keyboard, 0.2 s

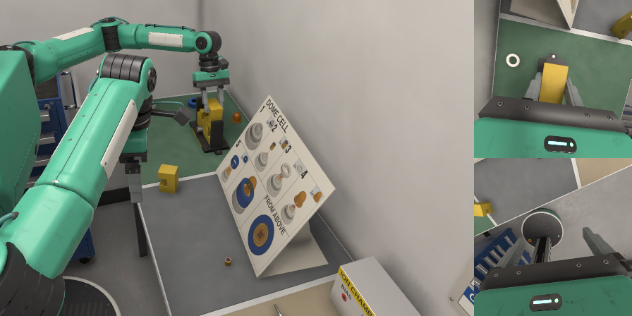R -158 519 613, 0 100 0, 15 0 -99, 110. L -31 693 1180, 14 92 -35, -93 0 -36, 40. Camera 834, 4 60 80, 100 -7 0

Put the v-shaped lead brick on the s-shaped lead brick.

L> f5 x40
